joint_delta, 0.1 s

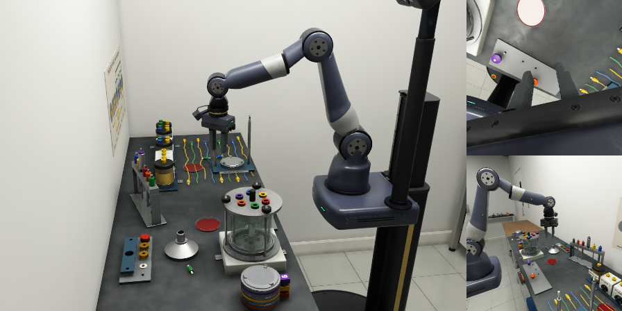R joints 6 30 78 0 73 127, 524 -48 1117, 0 0 -100, 73 -68 0, 34. Torso joints 582. Base. Camera 676 1402 1713, -13 -91 -39, -99 14 0

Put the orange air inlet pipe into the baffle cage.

B499448499
